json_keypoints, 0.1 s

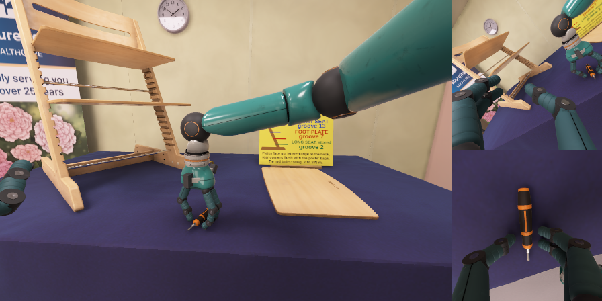R 524 -329 18, 1 0 -100, -95 -31 -1, 36, tips 0 -27 146, 12 26 146, -12 26 146. L 505 -43 225, 69 -72 4, -49 -51 -71, 38, tips 0 6 144, 12 -51 147, -12 -48 147. Base. Head -46 12. Camera 169 -67 288, 68 -70 -20, -72 -70 0
{"right": {"points": [523.4, -329.7, 137.7, 550.9, -320.9, 17.9, 498.0, -338.1, 17.4], "thumb": [0.0, -26.9, 145.6], "index": [11.5, 25.8, 146.2], "middle": [-11.5, 25.9, 146.2]}, "left": {"points": [422.3, 44.3, 219.9, 490.8, -57.2, 204.6, 519.1, -27.9, 245.4], "thumb": [0.0, 5.5, 143.6], "index": [11.5, -50.9, 146.7], "middle": [-11.5, -47.6, 146.7]}, "base": [0.0, 0.0, 0.000], "head": [-0.797, 0.204]}

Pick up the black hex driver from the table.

{"right": {"points": [523.3, -329.9, 137.6, 547.1, -322.3, 17.9, 501.6, -337.0, 17.4], "thumb": [0.0, -21.8, 145.6], "index": [11.5, 21.7, 147.2], "middle": [-11.5, 21.9, 147.2]}, "left": {"points": [422.4, 44.1, 219.8, 491.0, -57.4, 204.4, 519.3, -28.0, 245.4], "thumb": [0.0, 6.4, 144.4], "index": [11.5, -50.5, 146.8]}, "base": [0.0, -0.2, 0.000], "head": [-0.795, 0.204]}
